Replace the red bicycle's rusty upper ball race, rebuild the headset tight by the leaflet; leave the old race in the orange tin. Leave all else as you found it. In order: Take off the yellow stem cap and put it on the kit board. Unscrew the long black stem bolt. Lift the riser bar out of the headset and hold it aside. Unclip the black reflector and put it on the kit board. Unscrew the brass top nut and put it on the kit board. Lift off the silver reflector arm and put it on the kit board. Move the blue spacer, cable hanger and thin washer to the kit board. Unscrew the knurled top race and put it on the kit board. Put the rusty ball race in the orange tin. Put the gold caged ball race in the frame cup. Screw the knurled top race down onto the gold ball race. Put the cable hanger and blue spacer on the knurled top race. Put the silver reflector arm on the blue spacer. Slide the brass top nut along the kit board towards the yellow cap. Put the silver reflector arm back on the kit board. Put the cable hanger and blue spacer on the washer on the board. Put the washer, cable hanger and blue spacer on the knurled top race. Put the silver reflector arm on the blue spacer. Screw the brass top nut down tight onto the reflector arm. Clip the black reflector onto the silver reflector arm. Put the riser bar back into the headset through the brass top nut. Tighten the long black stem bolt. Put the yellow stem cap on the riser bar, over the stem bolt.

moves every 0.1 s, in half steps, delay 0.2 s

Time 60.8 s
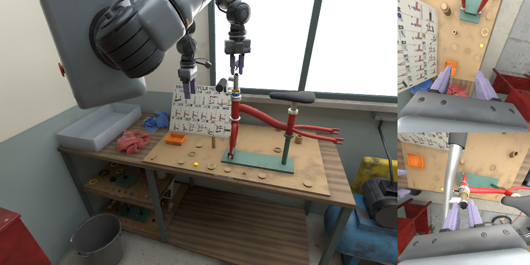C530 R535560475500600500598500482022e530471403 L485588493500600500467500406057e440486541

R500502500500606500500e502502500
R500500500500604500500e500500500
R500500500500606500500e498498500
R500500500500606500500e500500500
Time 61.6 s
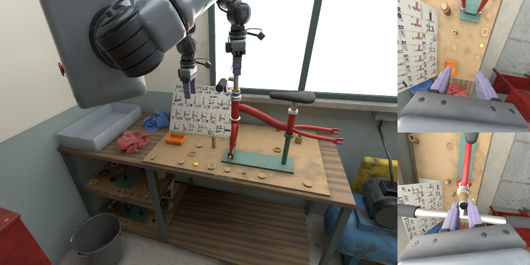C530 R536561475500600500478500402022e531472403 L485588493500600500467500406057e440486541

R500500500500606500500e500502500
R500500500500606500500e500500500
R500500500500606500500e502504500
R500500500500606500500e500500500
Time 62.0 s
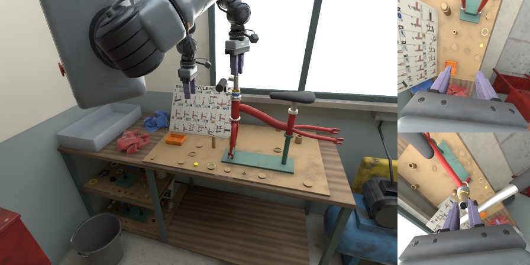C530 R536561475500600500414500449022e531472402 L485588493500600500467500406057e440486541

R500500500500606500500e500500500
R500498500500598500500e498496500
R500500500500562500500
hold
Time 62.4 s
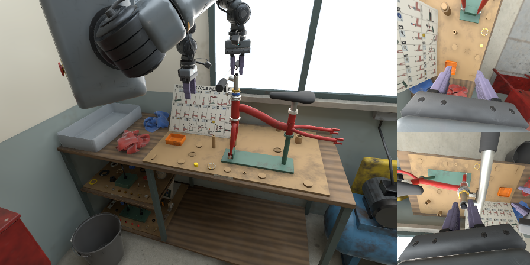C530 R536560475500600500403500524022e531472403 L485588493500600500467500406057e440486541

hold
R500500500500500500478
hold
hold
hold
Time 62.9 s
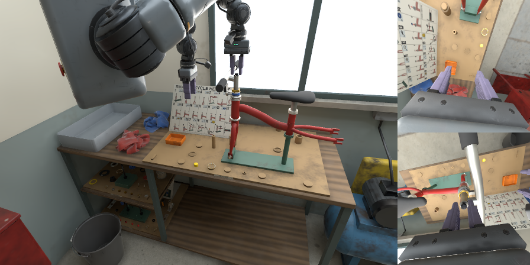C530 R536561475500600500406500533022e531473403 L485588493500600500467500406057e440486541

hold
hold
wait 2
R500500500500484500500
R500500500500464500500
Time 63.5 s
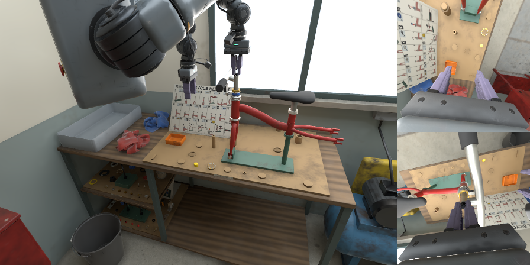C530 R536561475500600500406500533011e531473403 L485588493500600500467500406057e440486541

R500500500500436500500
R500500500500410500500e484476501
R500500500500400500500
R500500500500398500500
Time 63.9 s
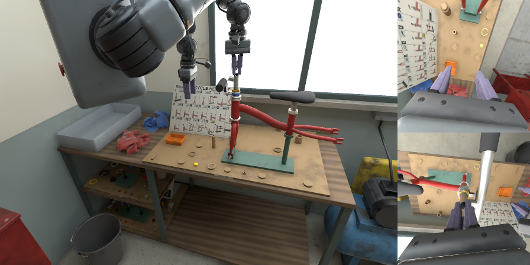C530 R536561475500600500401500487011e529470403 L485588493500600500467500406057e440486541

R500500500500396500500e476472503
R498500500500396500500
R498500500500398500500
R498500500500398498500
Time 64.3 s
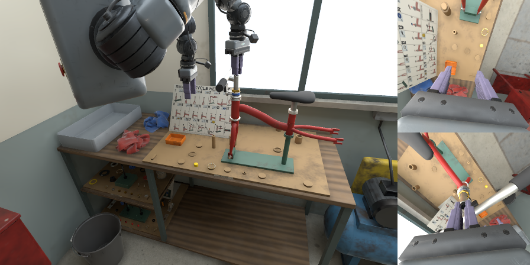C530 R536561475500600500439500421011e524464403 L485588493500600500467500406057e440486541

R498500500500396498500
R498500500500396500500e488488503
R498500500498398500500e496498502
R498500500498398500500e502502502
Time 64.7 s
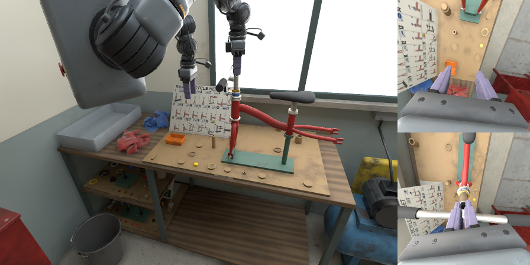C530 R536560475500600500512500401011e521460404 L485588493500600500467500406057e440486541

R498500500500396500500e502502500
R498500500500396500500e500500500
R498500498498398500500e498500500
R498500498498398500500e500498500
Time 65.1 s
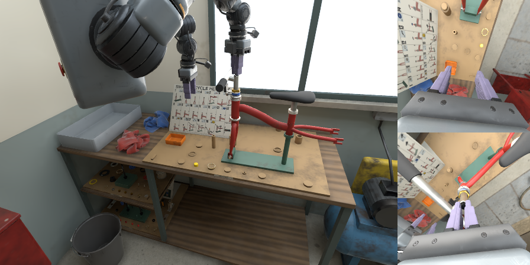C530 R536560475501600500579500439011e521460404 L485588493500600500467500406057e440486541

R498500498500396500500e498496500
R498500498500396500500e498498500
R500500498498398500500e500502500
R500500498498398500500e502502500
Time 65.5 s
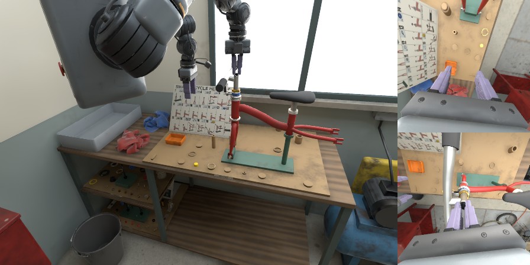C530 R536560475501600501599499512011e520460404 L485588493500600500467500406057e440486541

R500500498498398500500e500500500
R500500498498396500500e498498500
R500500498500396500500e496498502
R500500498500398500500e492494502
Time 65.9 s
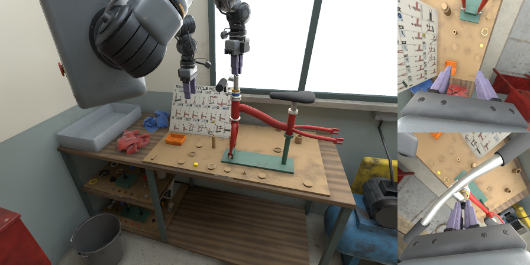C530 R536560475500600500562500579011e521460404 L485588493500600500467500406057e440486541

R500500500498398500500
R500500500498404498511
R500500500500440498500
R500500500500480500500
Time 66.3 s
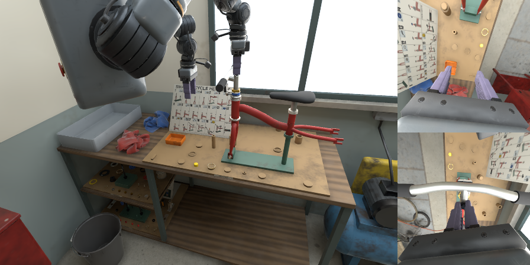C530 R535560475500600500490500600011e517457405 L485588493500600500467500406057e440486541

hold
R500500500500500500500
hold
R502498500500508500500
R502498500500546500500
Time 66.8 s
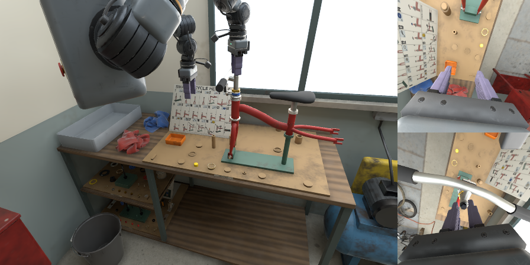C530 R535560475500600500481500598022e516457405 L485588493500600500467500406057e440486541

R500500500500584500500
R500502500500602500500
R500500500500606500500
R500500500500606500500
